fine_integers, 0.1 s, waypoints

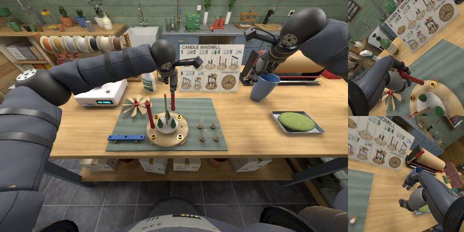R 548 -359 260, 0 0 -100, 87 -50 0, 35, tips 15 22 124, 24 72 125, 6 72 125, -10 41 66, -21 39 59. L 576 -21 199, 1 0 -100, -99 14 -1, 12, tips 15 -32 125, 24 -59 125, 6 -59 126, -10 -40 63, -22 -39 57. Base. Head -3 49. Camera 128 -4 523, 66 -3 -75, -5 -100 0
54848,-35868,25975,27170,15748,67,3503,1506,2209,12406,2423,7234,12531,575,7188,12531,-956,4069,6588,-2114,3916,5933,57590,-2106,19887,-20559,23691,-149,1185,1499,-3247,12451,2360,-5923,12544,636,-5940,12576,-1015,-4019,6299,-2153,-3914,5695,0,0,0,-497,8487

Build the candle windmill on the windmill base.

54914,-35861,25994,27115,15806,93,3541,1496,2220,12407,2421,7240,12529,572,7194,12527,-958,4074,6590,-2093,3909,5936,51399,-5803,19887,-20684,23605,-15,0,1502,-3776,12322,2408,-5771,12568,628,-5644,12450,-1024,-4036,6284,-2069,-3986,5774,0,0,7,-522,8485
